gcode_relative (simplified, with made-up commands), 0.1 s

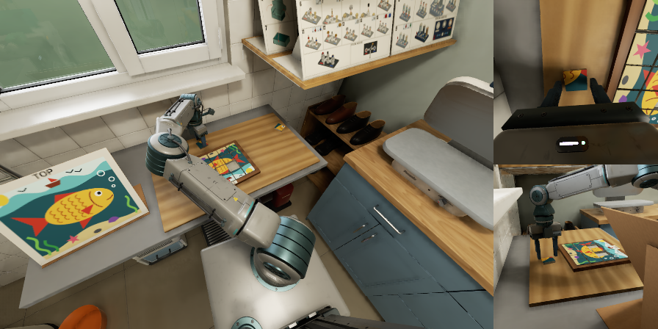R 694 117 883, 0 0 -100, -94 -33 0, 55. Camera -6 124 1537, 57 -21 -79, -35 -94 0

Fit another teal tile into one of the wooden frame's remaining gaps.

G91 G1 X0.1 Y0.0 Z-3.6
